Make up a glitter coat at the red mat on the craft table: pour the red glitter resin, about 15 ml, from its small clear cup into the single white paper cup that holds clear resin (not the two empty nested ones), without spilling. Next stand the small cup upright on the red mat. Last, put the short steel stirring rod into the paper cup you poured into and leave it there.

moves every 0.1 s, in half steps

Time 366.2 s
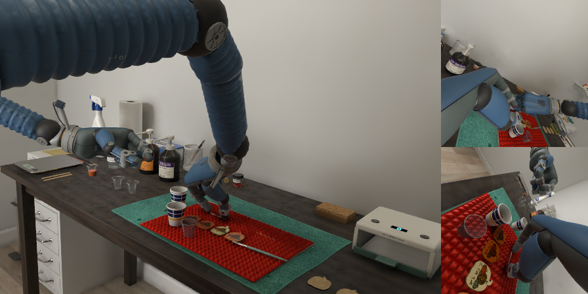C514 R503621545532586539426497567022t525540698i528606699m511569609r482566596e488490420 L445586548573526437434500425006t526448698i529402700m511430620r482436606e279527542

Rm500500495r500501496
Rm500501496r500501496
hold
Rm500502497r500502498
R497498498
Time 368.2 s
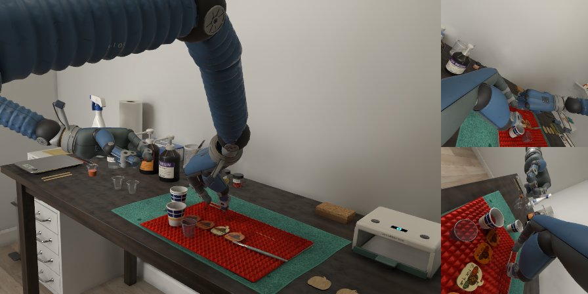C514 R502614545531586540425496566023t526541698i528607699m511572601r482569590e487485420 L445586548573526437434500425006t526448698i529402700m511430620r482436606e278527542

R498482492504500505500
R495464488508500511500
R491444479516500520500e550506452
R487434470521498528500e568514432
R480440461526498535500e584536416
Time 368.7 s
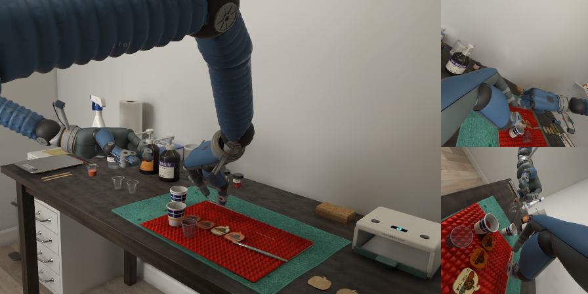C514 R501608544524586545426487566022t526541698i528607699m511572601r482569590e494483412 L445586548573526437434500425006t526448698i529402700m511430620r482436606e278527542

R478450458529496539500e582554415 L503496495
R473460458529496542500e574568420 L506496494
R473464458530496540500e566576427 L513498493
R472464459530496540500e557580431 L525498489
R474466460529496539500 L538498482
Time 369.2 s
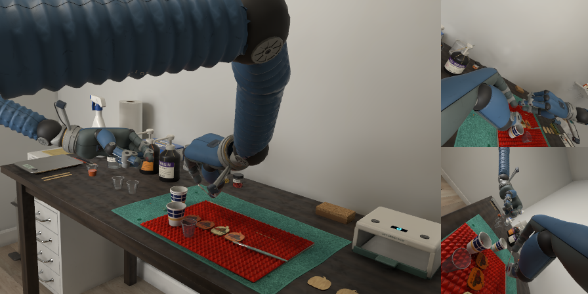C514 R494598537503579561432456559022t526541698i528607699m511572601r482569590e510492393 L446586547573526437434500425006t526448698i529402700m511430620r482436606e280527542

R472468459529496539500 L555498476
R472468459530496540500 L569498470
R471470458530498540500 L579498466
R471470458530498540500 L581498465500498500500
R471470458530498540500e515588469 L575498469e553530500
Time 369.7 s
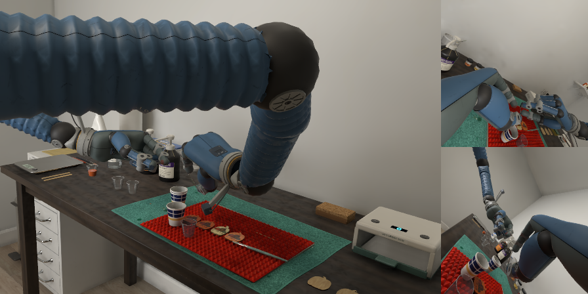C514 R487591530483563576446430547022t526541698i528607699m511572601r482569590e517506381 L459586542572526436434500425006t526448698i529402700m511430620r482436606e290532543

R471470461530496537500e508586477 L561498472e562530500
R475476467524496532500e503576486 L543496481e548522500
R481482476519496524500e499558497 L528496486e533514498
hold
R493496492
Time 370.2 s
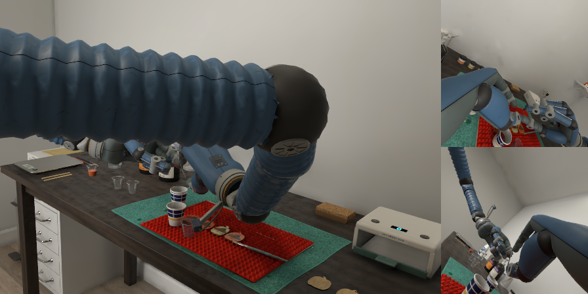C514 R482586525471546584461414534022t526541698i528607699m511572601r482569590e519517375 L469586539573526436434500425006t526448698i529402700m511430620r482436606e297535543

hold
hold
hold
L499498497
hold
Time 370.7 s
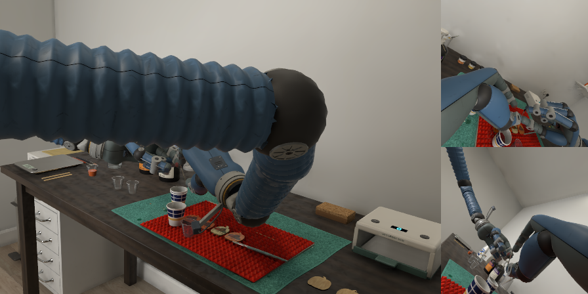C514 R482586525470545584462414533022t526541698i528607699m511572601r482569590e519518375 L469586539573526437435500424006t526448698i529402700m511430620r482436606e297536543

hold
R498496499
L497498498
R498496499
hold
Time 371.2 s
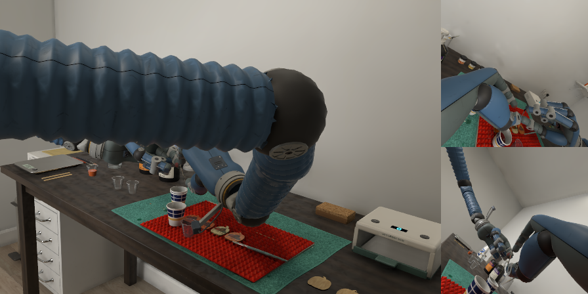C514 R482586525470546584462414533022t526541698i528607699m511572601r482569590e519518375 L469587539573526437435500424006t526448698i529402700m511430620r482436606e296536543

hold
hold
hold
hold
hold
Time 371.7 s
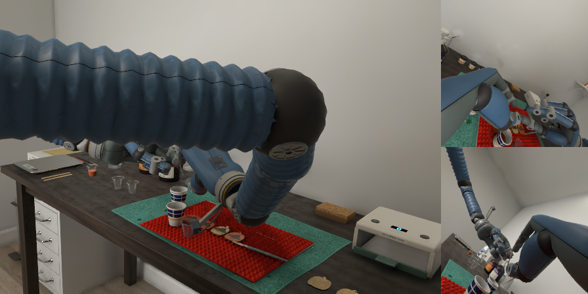C514 R482586525470546584462414533022t526541698i528607699m511572601r482569590e519518375 L469587539573526437435500424006t526448698i529402700m511430620r482436606e296536543

L505496491
L511498488
L521498479
L526500473
L531500469
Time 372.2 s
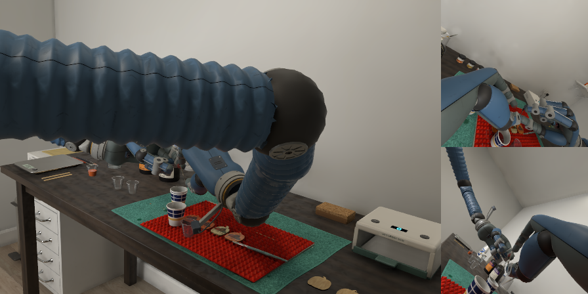C514 R482586525470546584462414533022t526541698i528607699m511572601r482569590e519518375 L471587537573526437434500424006t526448698i529402700m511430620r482436606e298538543

L531500469
L526498473
L519500479
hold
hold
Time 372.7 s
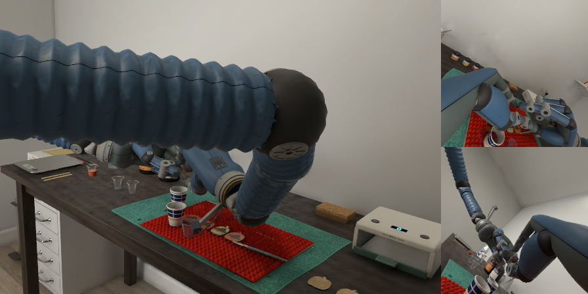C514 R482586525470546584462414533022t526541698i528607699m511572601r482569590e519518375 L476587532573526437434500425006t526448698i529402700m511430620r482436606e301543541

L500498496
hold
hold
hold
hold
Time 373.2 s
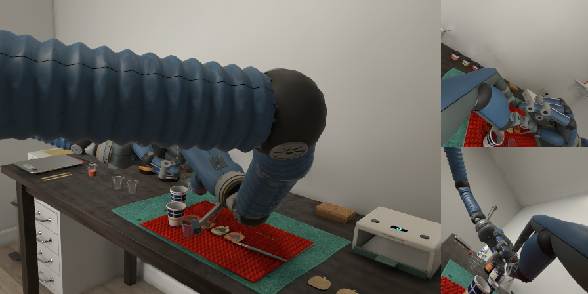C514 R482586525470545584462414533022t526541698i528607699m511572601r482569590e519518375 L477587532573526437435500424006t526448698i529402700m511430620r482436606e301543541

L499494497
hold
hold
Lt500495500i501505500
Lt500494500i501506500
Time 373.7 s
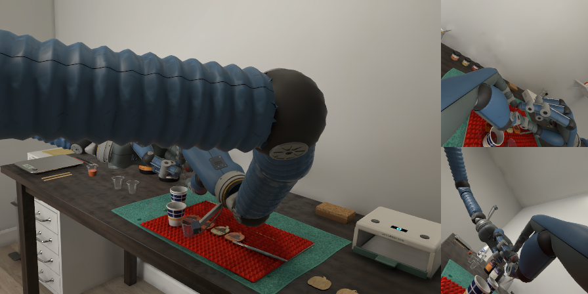C514 R482586525470545584462414533022t526541698i528607699m511572601r482569590e519518375 L477587532573526437435500424005t526447698i529403700m511430620r482436606e301543541

Lt500494500i501506500
Lt500495500i501506500
Lt500495500i501506500
Lt500500499i501506500
Lt500498499i500502499m500500499
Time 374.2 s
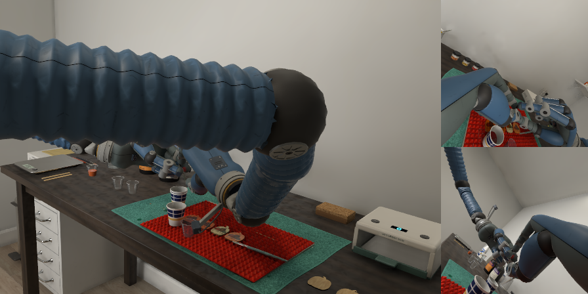C514 R482586525470545584462414533022t526541698i528607699m511572601r482569590e519518375 L477587532573526437435500424000t527441698i531413701m511430620r482436606e301543541

Lt500495498i500503498m500500497r500500497
Lt501491498i501505497m500501495r500500495
Li501506498m500501495r500500495
Lm500500495r500500495
Lm500500495r500500495
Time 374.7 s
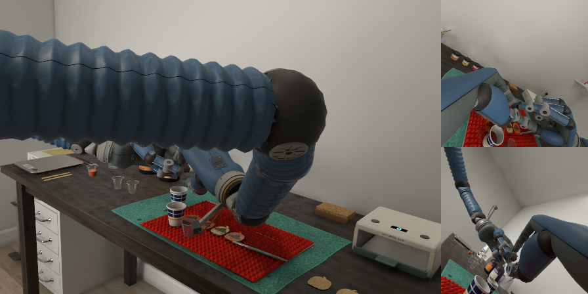C514 R482586525470545584462414533022t526541698i528607699m511572601r482569590e519518375 L477587532573526437435500424000t527439698i531415699m511431614r482435600e301543541

Lm500500495r500499495
Lm500500495r500499496
Lm500500495r500499496
Lm500500495r500499496
Rt501511498
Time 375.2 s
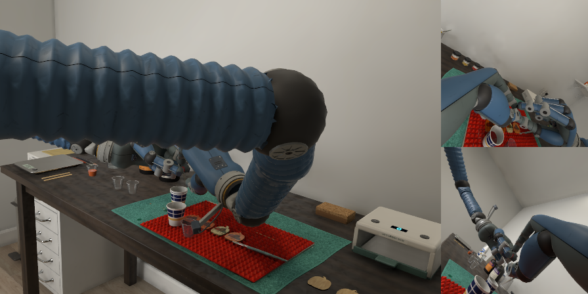C514 R482586525470545584462414533022t526541698i528607699m511572601r482569590e519518375 L477587532573526437435500424000t527439698i531415699m511431605r482434593e301543541

Rt501506499i501495499m500500504r500499503 Lm500499497r500498498
Rt501499500i500503500m500498511r500497510
Rt501493500i499508500m500499511r500498511 Lm500498498r499498498
Rt500492500i498509500r500499509
R498496499i499505500m500500504r500499507 Lt500496499i500502499
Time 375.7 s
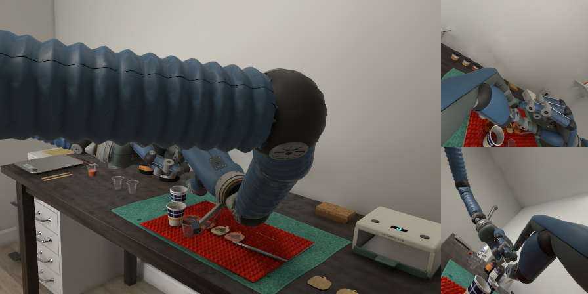C514 R482586525470545584462414533031t527536698i527614699m511570613r482566602e519518375 L477587532573526437435500424000t527439698i531415699m511429602r481431590e301543541

R500496496t500498500m500500504 Lt500498499i499500500m500500501r500501502
R511488488 Li500501500m500501503r501501504
R526476473m500500504 Lm500501504r501501504
R550460452 Lm500500504r500501503
R567448434m499500503
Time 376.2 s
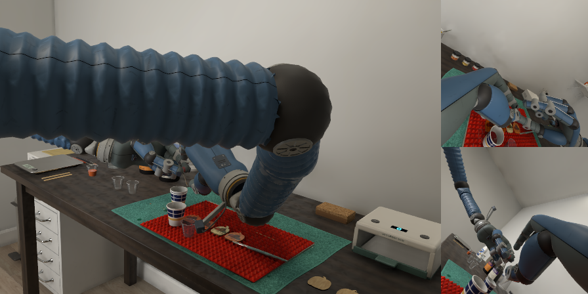C514 R485583522470545584462414533033t527534698i527616699m511570618r482565606e520516372 L477587532573526437435500424000t526439697i530414700m511429606r482433594e301543541

R579444420e518464439 L499498493504500505500
R582444415 L499502490510500510500
R583448413 L497504485519500520500
R582452415 L495510481525500530500i501503499m500501501r500500501
R569456426e507478451 L494510478529500534500t501496499i501504498m500501500
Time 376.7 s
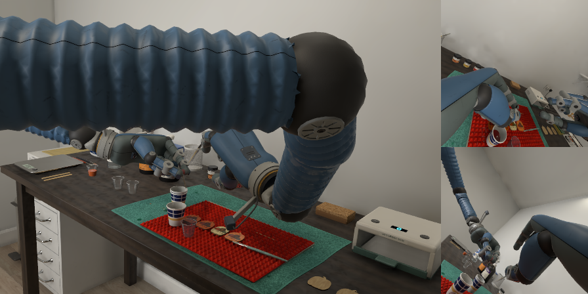C514 R501573506470545584462414533033t527534698i527616699m510570620r482565606e524507357 L476589531571537439435500424000t526439697i531414700m511429607r481433595e302539542

R553466442e503484465 L494510478532500536500m500500498r500499499
R531478465 L494512478532500536500t501494499i500504499m500499496r500499497e544418515
L495514476532502536500i500505499m500499496r500499496e550420512
L496512479526502531500t501494498i501507498m500499497r500499497
L495508484520502525500r500499498
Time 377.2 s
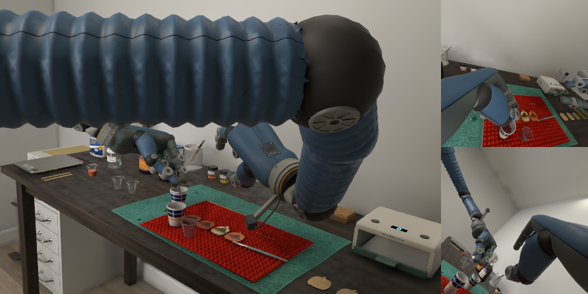C514 R508569499470545584462414533033t527534698i527616699m510570620r482565606e525504350 L475593528559564451436501424000t526438698i530415700m511428603r481432591e307526545

L495504488512502516500t501493498m500500499
Lm500500499r500500499
hold
hold
L498496499t501496499i500504499
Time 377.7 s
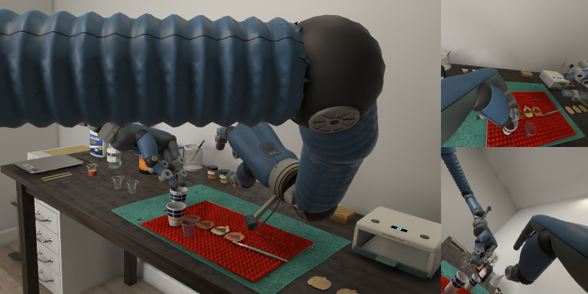C514 R508569499470545584462414533033t527534698i527616699m510570620r482565606e525504350 L474595527554570454435500424000t526438697i531415699m511428601r481431590e309522545

Lt501498500i500502500m500500502r500500501
Lm500501504r500501503
Lm500501504r500502504
L496498500t501496499i500504499m500501503r500501504
hold
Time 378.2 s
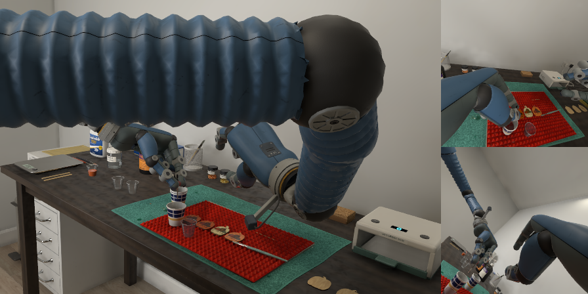C514 R508569499470545584462414533033t527534698i527616699m510570620r482565606e525504350 L474594527554570454435500424000t526439698i530414700m511429605r481433594e310521545

hold
hold
Li501504499m500500501r500501501
hold
hold
